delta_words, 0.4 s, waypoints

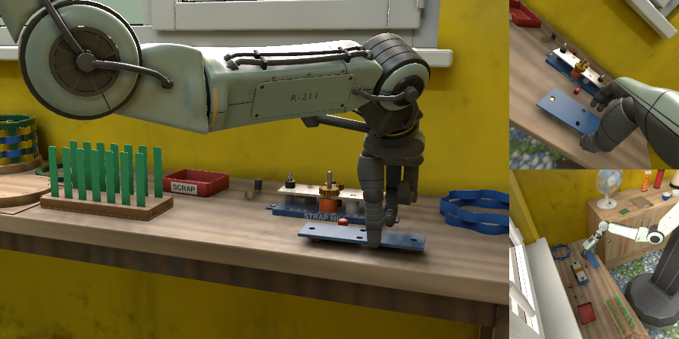R 181 266 780, 1 100 3, 34 -3 94, 66, tips 19 13 149, 31 99 150, 8 99 150, -13 48 79. Camera 304, 0 23 97, 100 0 0

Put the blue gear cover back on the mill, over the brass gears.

R down 13 open 1t500500500i500500500m500500500r500500500
